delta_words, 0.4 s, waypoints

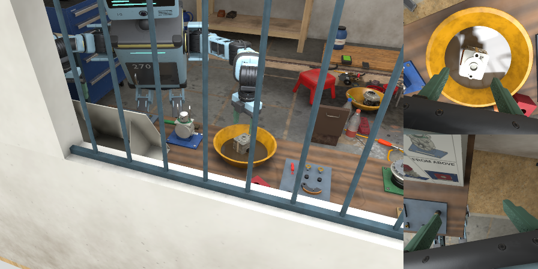R -552 680 1190, -1 100 1, -100 -1 0, 110. L 155 718 1019, -3 100 -1, 62 1 -78, 75. Base. Camera 846, -1 60 80, 100 1 0

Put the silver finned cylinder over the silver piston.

R right 0 L right 4 down 4 near 2 tipright 2
